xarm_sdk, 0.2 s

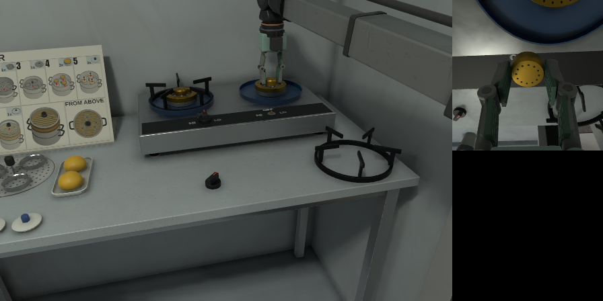R 939 188 172, -1 0 -100, 0 -100 0, 37. Camera -70 530 531, 85 -17 -50, -21 -98 -3
arm.set_servo_cartesian([938.9, 188.4, 172.2, 179.8, 0.3, 0.1])
arm.set_gripper_position(325)

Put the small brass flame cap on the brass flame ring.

arm.set_servo_cartesian([1006.3, 165.3, 171.2, 179.8, 0.1, 0.1])
arm.set_gripper_position(4)
